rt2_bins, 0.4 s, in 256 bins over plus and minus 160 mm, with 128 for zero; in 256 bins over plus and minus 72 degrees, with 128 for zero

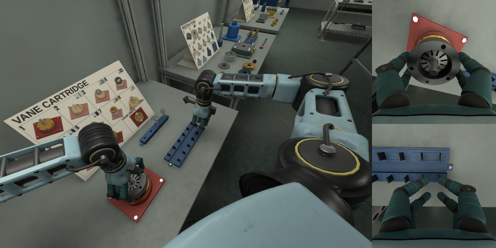R 428 -355 62, 0 0 -100, 43 -90 0, 13, tips 19 -15 131, 19 14 131, -19 14 131, -19 -14 131. L 355 3 95, 0 0 -100, 70 -72 0, 86, tips 19 51 131, 19 -52 132, -19 -52 132, -19 52 132. Base. Camera 118 -47 571, 53 -38 -76, -58 -81 0

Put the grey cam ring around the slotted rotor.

0 128 128 128 128 128 128 226 128 128 128 128 128 128 128 128 128 128 128 128 128 128 121 128 128 128 93 128 128 128 128 128 128 128 128 128 128 128 128 128 128 128
